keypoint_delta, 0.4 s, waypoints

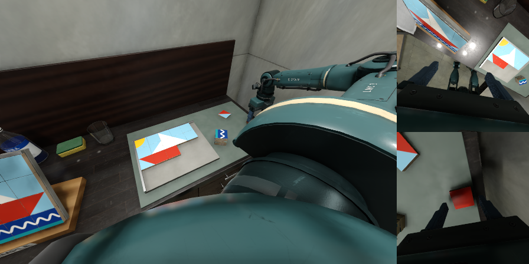R 299 447 536, 1 100 0, 90 -1 43, 72. L -391 124 142, 0 100 -1, 71 0 71, 110. Base. Head -45 46. Camera 499, 0 72 69, 100 0 0

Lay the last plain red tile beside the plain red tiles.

R499530499504499501494499501 L500500500 B500500500
